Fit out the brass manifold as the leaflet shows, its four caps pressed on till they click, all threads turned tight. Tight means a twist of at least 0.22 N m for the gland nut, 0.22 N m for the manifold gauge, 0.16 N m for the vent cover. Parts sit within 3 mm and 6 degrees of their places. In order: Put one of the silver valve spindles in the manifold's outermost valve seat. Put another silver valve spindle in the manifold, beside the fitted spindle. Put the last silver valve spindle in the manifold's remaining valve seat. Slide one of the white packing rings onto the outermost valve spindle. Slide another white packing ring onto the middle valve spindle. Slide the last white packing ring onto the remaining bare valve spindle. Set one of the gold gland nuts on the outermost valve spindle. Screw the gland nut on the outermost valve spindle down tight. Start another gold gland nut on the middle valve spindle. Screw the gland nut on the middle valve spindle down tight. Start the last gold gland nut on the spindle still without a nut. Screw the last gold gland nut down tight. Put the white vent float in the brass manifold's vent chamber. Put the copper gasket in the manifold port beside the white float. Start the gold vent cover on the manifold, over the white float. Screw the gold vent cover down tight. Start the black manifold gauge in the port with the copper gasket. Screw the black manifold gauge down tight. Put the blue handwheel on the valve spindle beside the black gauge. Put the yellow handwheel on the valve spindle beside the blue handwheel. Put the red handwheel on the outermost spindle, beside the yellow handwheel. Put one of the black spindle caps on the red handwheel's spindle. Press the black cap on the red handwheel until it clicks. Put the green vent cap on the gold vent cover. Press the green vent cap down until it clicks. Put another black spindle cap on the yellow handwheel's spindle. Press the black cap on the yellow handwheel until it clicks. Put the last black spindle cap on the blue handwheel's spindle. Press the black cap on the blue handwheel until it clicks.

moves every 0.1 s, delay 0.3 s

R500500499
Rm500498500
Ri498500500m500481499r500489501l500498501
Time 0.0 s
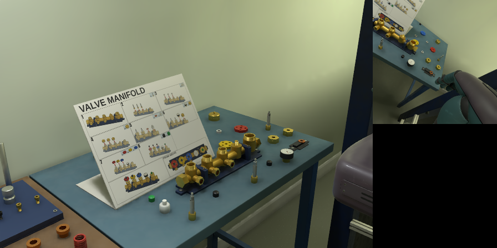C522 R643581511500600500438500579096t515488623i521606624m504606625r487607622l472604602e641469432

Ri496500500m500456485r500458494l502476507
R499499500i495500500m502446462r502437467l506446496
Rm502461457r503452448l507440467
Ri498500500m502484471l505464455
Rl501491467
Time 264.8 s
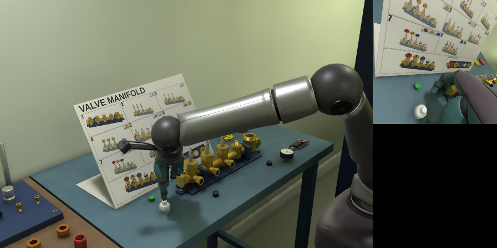C522 R484635481500600500494500600049t515515624i524579625m507579625r490540566l478539559e571554437

R501499500500499500500
R501504500t500505500i500495500m500495500
R502513499
R502519498t500505500i500496500m500495500
R502521498t500502500i500499500m500499500
R501515499t500509499i499496500m499496499r500500498l501500499
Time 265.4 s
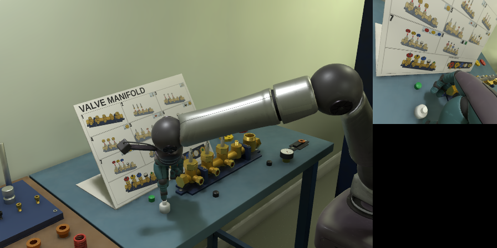C522 R484636481500600500493500600044t515517624i524576625m507576625r490540566l478539559e571554436

R501508500t500502500i500499500m500498500r499500500l501500500
Rt500507499i500496499m500495499r500500499l500500499
Rt500496501i500502501m500502501r500500501l500500501
Ri500502501
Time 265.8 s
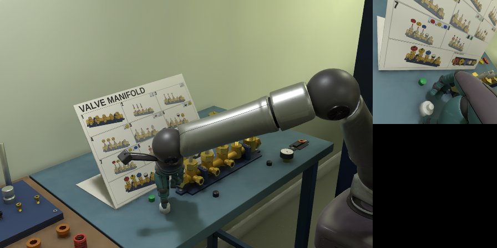C522 R484642480500600500493500600033t515524624i523572625m506572625r490540565l479539559e569556435

hold
Rt500505500i500494500m500495500
Rt500506500
Ri500493500m500494500
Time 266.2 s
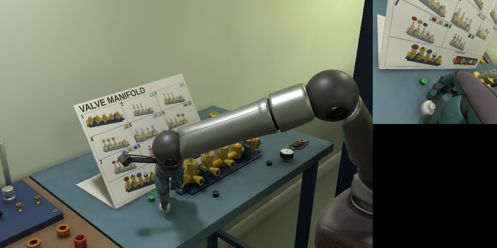C522 R484643480500600500493500600037t515521624i523573626m506573626r490540566l479539560e569556435

Rt500504500i500493500m500495500
Rt500504500i500493500m500495500
Rt500504500i500493500m500494500
Rt500504500i500493500m500494500
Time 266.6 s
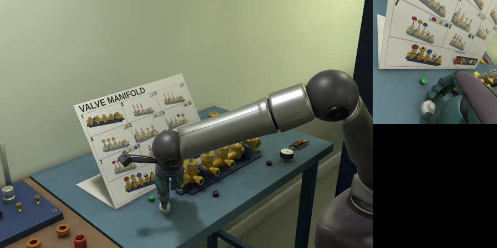C522 R484643480500600500493500600024t515527624i523566626m506567626r490540566l479539560e569556435

Rt500505500i500493500m500494500
Rt500505500i500493499m500494500
Rt500505500i500495499m500494500
Rt500500499i500498499m500494499
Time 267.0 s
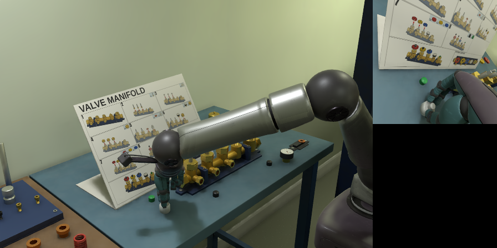C522 R484643480500600500493500600009t515533625i524556626m506558626r490540566l479539560e569556435

Rt500504498i499498499m500498498
Rt500510497i499496499m500498498r500500498l500501498
Rt500512497m500498498r500500497l501500497
R502496500t500510497m500496498r500500497l501500497
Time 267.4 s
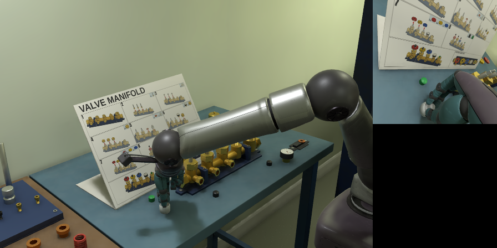C522 R484643480500600500493500600005t515533624i524552625m506554626r490540566l479539560e569556435

R502489500m499495498r500500497l501500497
R504481502t501508498i499496498r500500497
R507474504r500500497l500500498
R516471509500499500500r500500497l500500498
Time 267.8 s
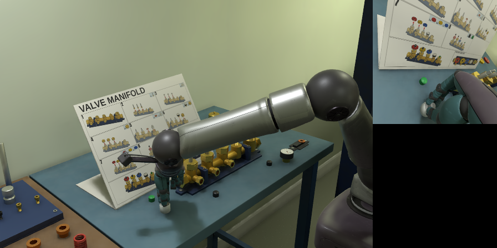C522 R485642480500600500493500600002t515536624i524552626m506556626r490540562l479539556e570556435

R526470514500498500500
R538470521500497500500m500494497r500501498l500501498e536472510
R546472526500496500500
R551474532500496500500
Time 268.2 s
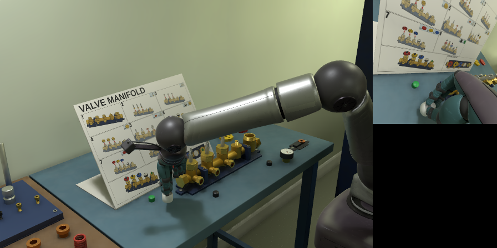C522 R489633483500600500492500600002t515536624i524551625m506556626r491540559l479539553e576550438

R552477536500496500500r499501499l500501499
R552479540500496499500
R549481543500496499500
R547483546499496499500r500501499l500501499
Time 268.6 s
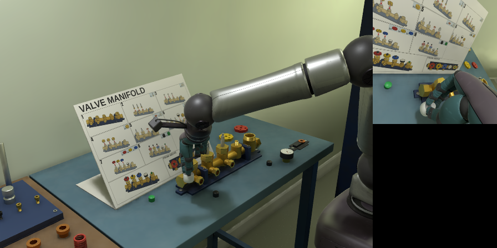C522 R505623493500600500488500599002t516536624i524551625m506555625r490541557l479541552e592539445

R545484548499496499500
R544486550499495499500
R543488551500495500500
R542491553500496500500
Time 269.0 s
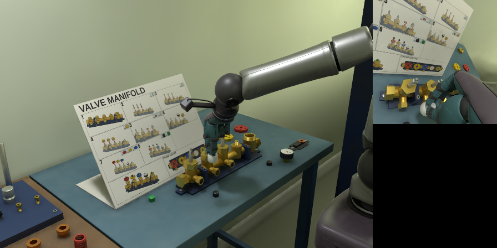C522 R520618506500600499483501599002t516536624i524551625m506555625r490542556l478542551e604533454

R540493554500496500500
R537496556500496500500e529501525
R535498557501496500500e521502517
R532502556501496500500e509501507
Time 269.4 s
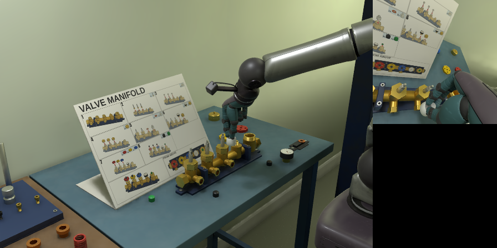C522 R536614527501600498477502597002t516536624i524551625m506555625r490542556l478542551e622530472

R530505554501496501500e488499489
R525508547501496501500e464498472
R520511539502497501500
R513515528
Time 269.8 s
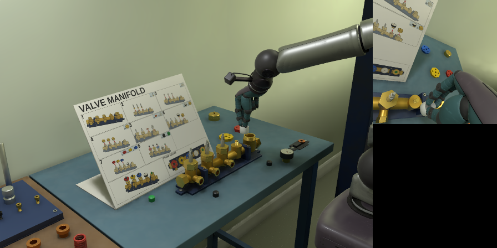C522 R546614544501600498472502596002t516536624i524551625m506555625r490542556l478542551e627530476

R508519518t499508497i499498499r500501500
R505517509
R503511503
hold
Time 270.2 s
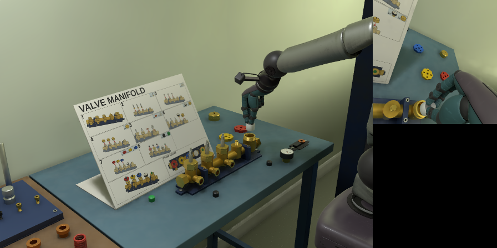C522 R553619557500600499469501595002t515536624i524551625m506555625r490542556l478542551e611530466

hold
hold
hold
R500499500
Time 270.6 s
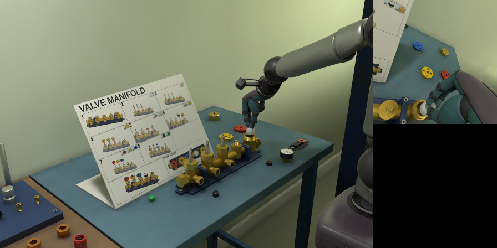C522 R553622558500600500469500595002t515536624i524551625m506555625r490543556l478542551e608531466

R499500501
R499502501
R500505501
R501506500
R501507500
R501506500
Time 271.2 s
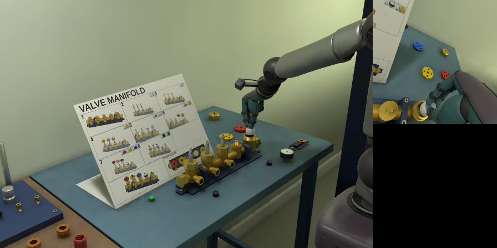C522 R553622558500600500469500595002t515536624i524551625m506555625r490543556l478542551e607531466

R501506500
R502506500
R501506500
R501507500
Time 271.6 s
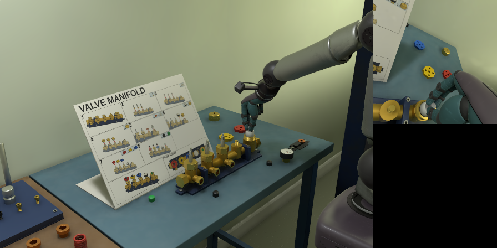C522 R553625559500600500469500595002t515536624i524551625m506555625r490543556l478542551e604531466

R501507500
R502507500
R501506500
hold
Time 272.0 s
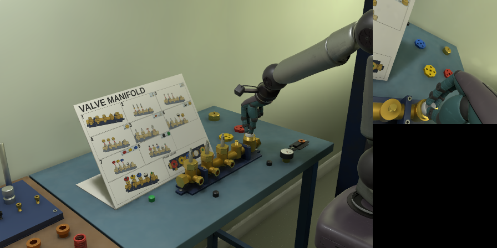C522 R553628558500600500469500595002t515536624i524551625m506555625r490543556l478542551e602532467

hold
hold
Rt500504499i500499500m500497499
R502499500t500499500i500499500m500499500
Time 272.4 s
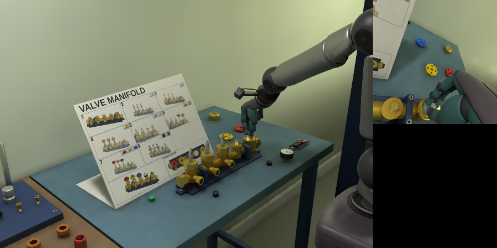C522 R553629558500600500469500595002t515536624i524551625m506555625r490543556l478542551e601532467

R502497500t500498500i500502500m500502500
R501495500t500496500i500505500m500505500
R501488500t500490500i501517501m500512500r500499502l500499501
R503482501t500487500i500522500m500515499r500500504l501497503
R508481503500498501500t500492500i500514500m500511500r500499504l500499504
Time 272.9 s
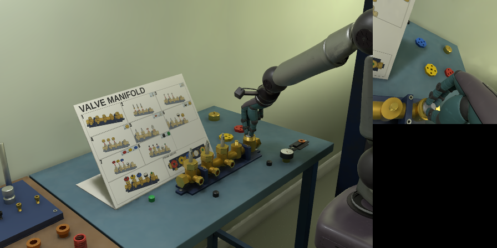C522 R553629558500600500469500595005t515534624i524552625m506557625r490543556l478542551e602532467

R516485506500496500500m500505500r500497504l500499503
R526493510500493500500r500498504l501499505
R535501513500491500500r500498503
R541509516500490500500r500500502l501500504
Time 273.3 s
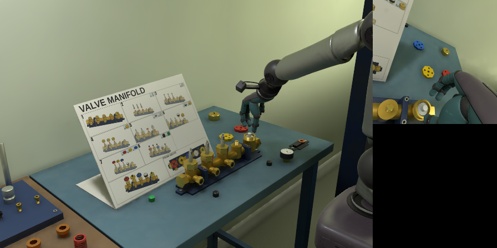C522 R555623559500600500467500595034t515522624i524572625m506572625r490541561l478540554e608531467

R545514518500489500500r500500502
R547517519500488500500l500500501
R548519519500488500500r500500502
R548519520501488500500
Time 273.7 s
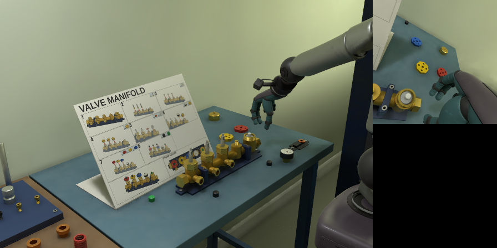C522 R566624564500600499458500591034t515522624i524572625m506572625r490540564l479539559e614530470

R551521521501487500500
R553522522501486501500
R550521521501487501500e480510542
R544517519501488501500e484511541
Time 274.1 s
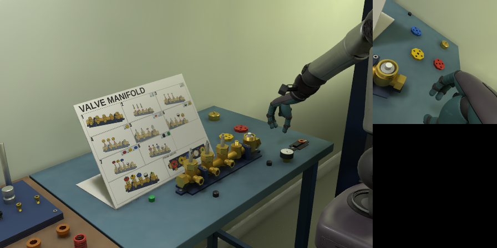C522 R584632571500600499444501583034t515522624i524572625m506572625r490540566l479539560e609531478

R535514514501491500500e489511534
R527510510501493500500e494508527
R516506505
hold
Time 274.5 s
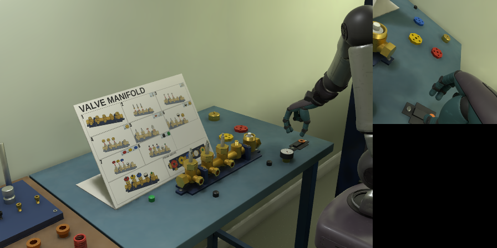C522 R600639578499600500433500574034t515522624i524572625m506572625r490540566l479539560e604534492

hold
hold
hold
hold
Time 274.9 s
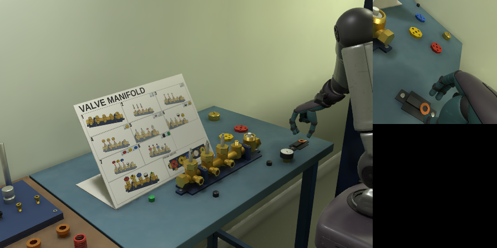C522 R604640579499600500430500572034t515522624i524572625m506572625r490540566l479539560e603536496

R500500499
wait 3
R500508499
R500515499
R500520499
R501517500
R501511499
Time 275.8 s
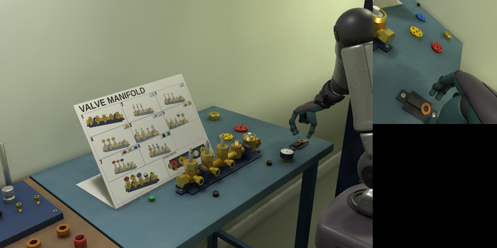C522 R604643579499600500430500572034t515522624i524572625m506572625r490540566l479539560e602536497

R501505499
hold
hold
hold
